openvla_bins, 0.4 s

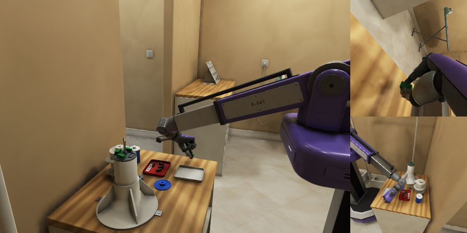R 84 205 1149, 44 90 -1, 52 -25 82, 0, tips 15 40 122, 16 61 122, 6 33 74, -8 28 66, -17 31 57. Camera 584, 2 -95 -30

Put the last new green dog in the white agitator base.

131 129 127 171 108 193 0 128 129 127 128 128 128 128 128 126 128 129 126 128 128 128
